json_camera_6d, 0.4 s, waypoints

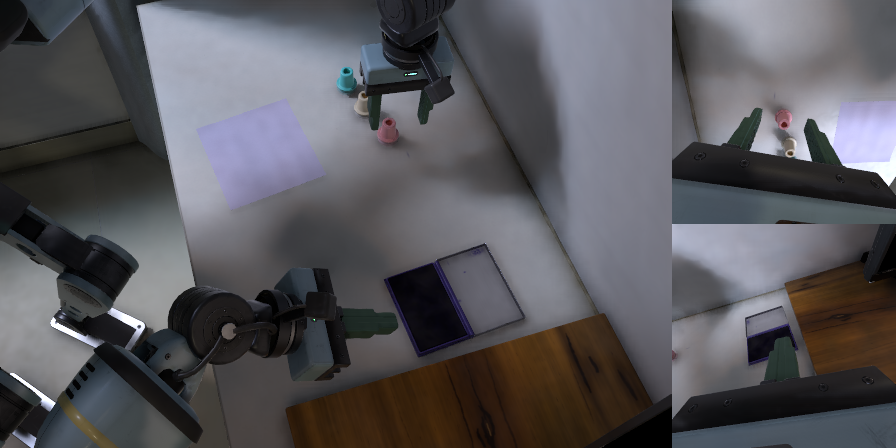R 55 114 750, 85 8 52, 22 85 -48, 0. L 88 -151 927, -1 54 84, -99 14 -10, 60. Camera 809, -1 -49 -87
{"right": {"position": [0.055, 0.114, 0.750], "rotation": [0.478, -0.526, -0.704, 0.218, 0.847, -0.485], "gripper": 0.000}, "left": {"position": [0.088, -0.151, 0.927], "rotation": [0.169, 0.832, -0.528, -0.986, 0.136, -0.101], "gripper": 0.060}}

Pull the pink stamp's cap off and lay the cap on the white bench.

{"right": {"position": [0.055, 0.114, 0.750], "rotation": [0.483, -0.526, -0.700, 0.220, 0.847, -0.485], "gripper": 0.000}, "left": {"position": [0.076, -0.168, 0.943], "rotation": [0.136, 0.860, -0.491, -0.991, 0.116, -0.070], "gripper": 0.060}}
